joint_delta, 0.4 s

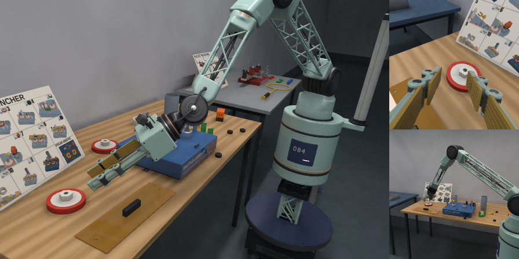R joints 19 54 92 -127 27 -33, 1032 -472 98, 57 -58 -58, -72 -70 0, 55. Torso joints 39. Base. Camera 1625 92 570, -85 -39 -36, -45 89 9

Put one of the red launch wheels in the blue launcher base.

R520530440548493446501 B500500500
